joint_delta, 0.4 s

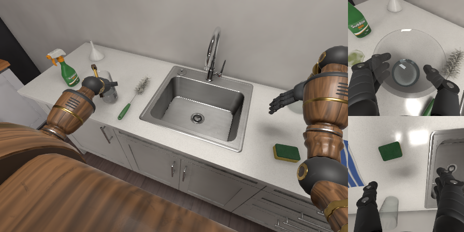R joints 53 0 61 0 -114 -90, 700 -235 204, 0 0 -100, 0 100 0, 126, tips 0 -75 145, 23 74 147, 0 74 147, -23 74 147. L joints 9 42 84 12 -53 130, 629 626 113, 62 44 -65, 57 -82 0, 76, tips 0 49 145, 23 -41 146, 0 -45 147, -23 -44 147. Torso joints 916. Camera 123 30 723, 58 23 -78, 38 -93 0

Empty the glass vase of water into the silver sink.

R501501497501502500500 L518483597455414439485t500472496i500516498m500517499r500517499
